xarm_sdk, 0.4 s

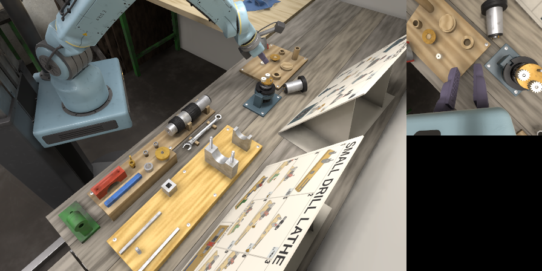R 657 -98 117, 62 -4 -79, -7 -100 -1, 24. Base. Camera 254 -739 636, 17 60 -78, 95 -30 -2
arm.set_servo_cartesian([657.4, -98.0, 117.3, -179.6, -38.2, -4.5])
arm.set_gripper_position(279)
base.move(0.0, 0.0, 0.0)

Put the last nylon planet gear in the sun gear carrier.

arm.set_servo_cartesian([680.9, -25.6, 78.1, -179.6, -39.9, -0.6])
base.move(-0.1, 0.0, 0.0)
